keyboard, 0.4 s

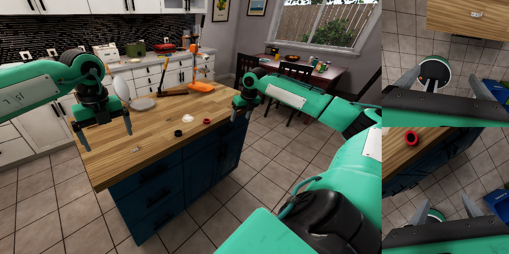R 238 418 662, -5 98 18, 96 0 29, 72. L -244 312 375, 0 100 0, 79 0 61, 110. Camera 561, 0 58 81, 100 0 0

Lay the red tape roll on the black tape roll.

R> a57 f26 w81 i5 e10 j1 L> f1
